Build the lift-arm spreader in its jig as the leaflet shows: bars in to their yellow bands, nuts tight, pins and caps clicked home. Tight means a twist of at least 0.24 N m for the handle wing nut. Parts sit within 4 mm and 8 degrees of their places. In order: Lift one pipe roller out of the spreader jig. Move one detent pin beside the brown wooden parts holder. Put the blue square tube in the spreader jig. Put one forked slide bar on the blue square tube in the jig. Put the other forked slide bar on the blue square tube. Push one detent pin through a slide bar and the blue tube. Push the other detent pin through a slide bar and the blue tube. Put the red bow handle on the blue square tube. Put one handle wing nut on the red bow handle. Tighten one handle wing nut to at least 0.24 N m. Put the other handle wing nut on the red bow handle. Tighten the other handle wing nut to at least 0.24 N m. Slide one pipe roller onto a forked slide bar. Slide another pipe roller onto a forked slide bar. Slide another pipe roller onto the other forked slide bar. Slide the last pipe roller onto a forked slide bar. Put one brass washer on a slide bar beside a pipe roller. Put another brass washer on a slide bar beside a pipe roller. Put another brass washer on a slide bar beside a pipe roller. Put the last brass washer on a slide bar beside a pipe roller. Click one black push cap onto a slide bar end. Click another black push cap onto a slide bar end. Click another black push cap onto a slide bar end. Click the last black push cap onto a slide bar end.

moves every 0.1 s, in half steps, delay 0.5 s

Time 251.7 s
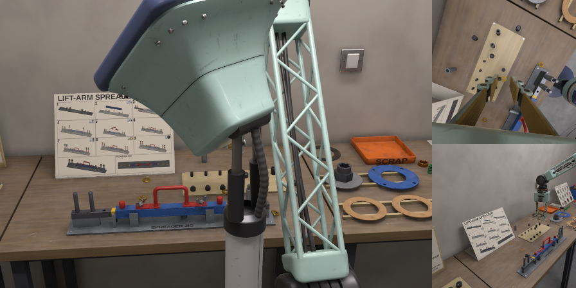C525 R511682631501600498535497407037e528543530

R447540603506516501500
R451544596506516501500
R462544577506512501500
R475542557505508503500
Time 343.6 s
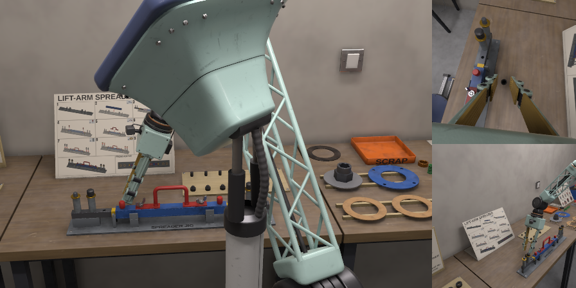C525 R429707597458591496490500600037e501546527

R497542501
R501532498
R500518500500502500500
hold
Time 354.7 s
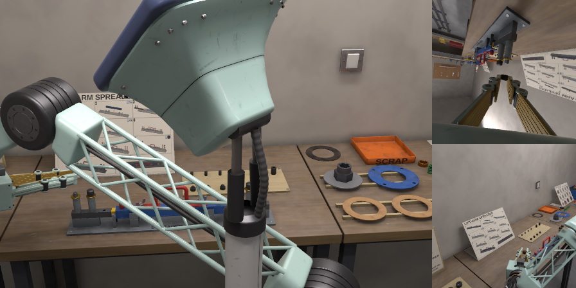C525 R391681572581515557443500582019e410599489

hold
hold
hold
R501514503
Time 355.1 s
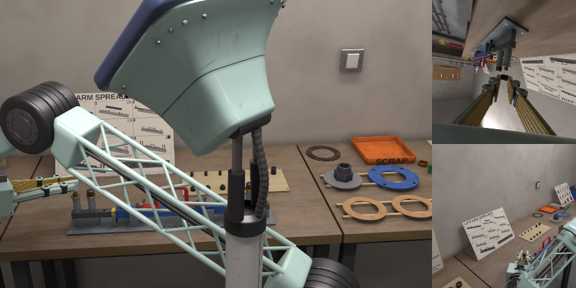C525 R391684572581516557442500582019e410600489

R503526504
R503528504500500500500
R502520501
R502516501
R502516501
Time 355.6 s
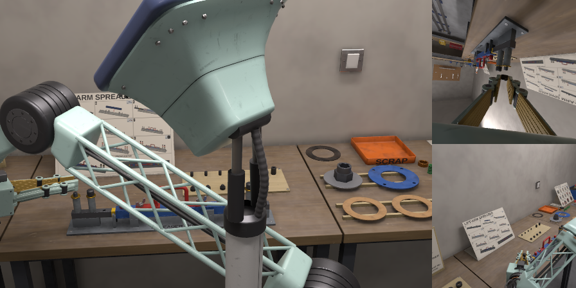C525 R391684572581516557443500582019e410600490

R500512500
hold
hold
R501502503
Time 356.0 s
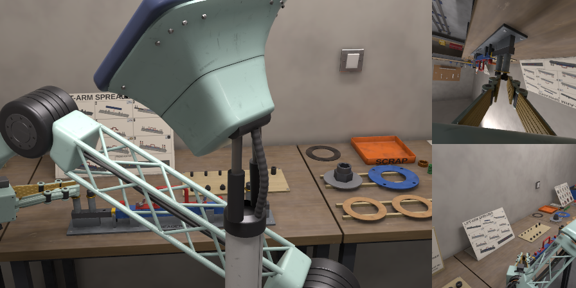C525 R391689573581516557443500582019e409603490

R501496503
R502494501
hold
hold
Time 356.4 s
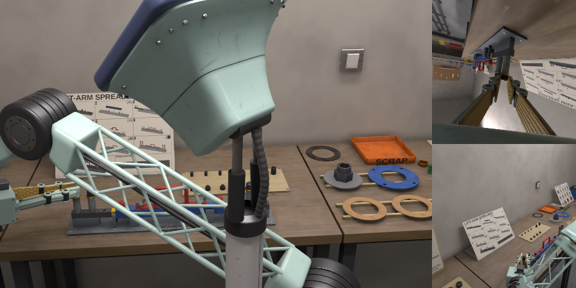C525 R391690573581515557443500582019e408604491

hold
R500500500500500500500
hold
hold
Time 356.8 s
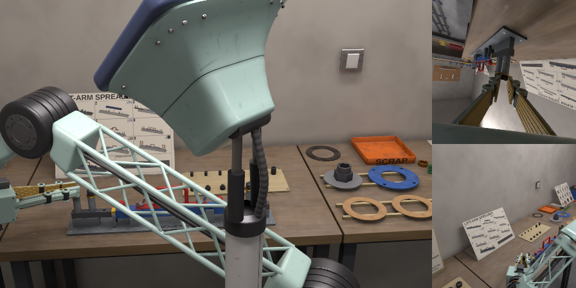C525 R391690573581517557443500582019e409603491

hold
R502498501500500500513
hold
hold
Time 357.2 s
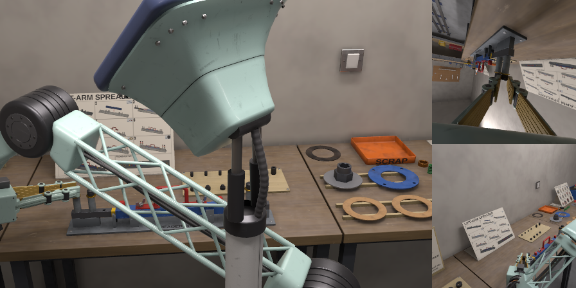C525 R391690573581517557442500582019e409602491

hold
hold
hold
R499466497
R499430493
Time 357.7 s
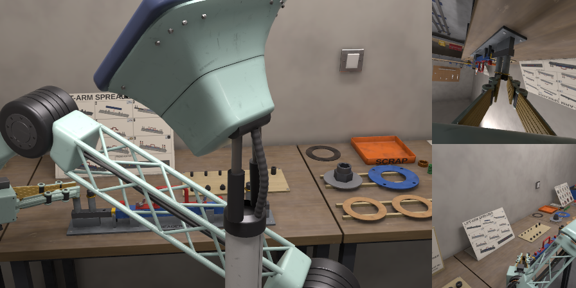C525 R391690573581517557442500582021e409603491

R502406483
R502410474
R502420468
R504436469
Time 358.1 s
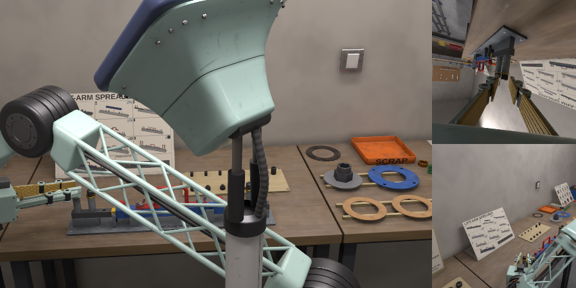C525 R391690573581517557442500582033e409602491

R502466481
R502488492
hold
hold
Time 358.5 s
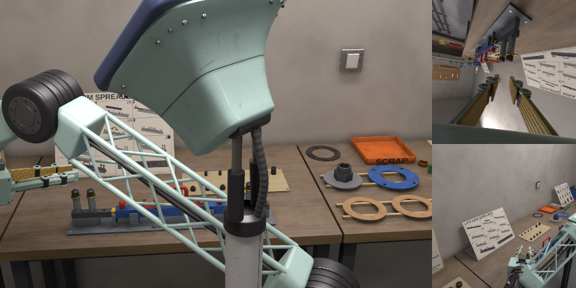C525 R391673570580517557442500581033e414591487

hold
hold
hold
hold
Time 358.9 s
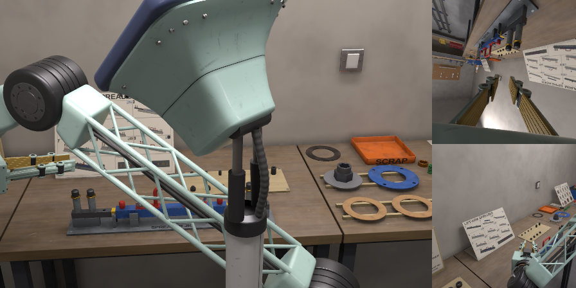C525 R392664565580518557442500581033e417585483

hold
hold
hold
hold
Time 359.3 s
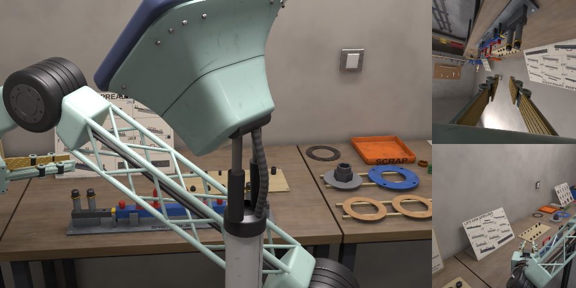C525 R392664565581517557442500582033e416586483

hold
hold
hold
hold
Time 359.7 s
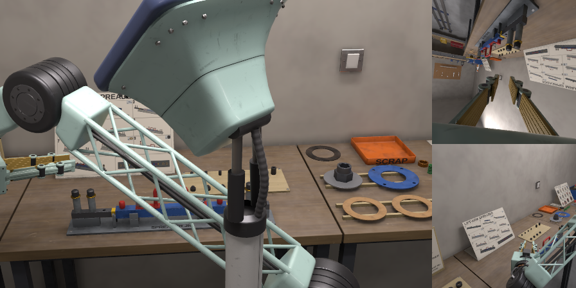C525 R392665565581517557442500582033e416586483

hold
hold
hold
hold
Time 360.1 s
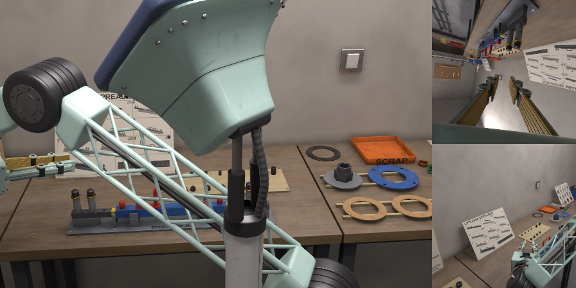C525 R392665565581517557442500582033e416586483

done
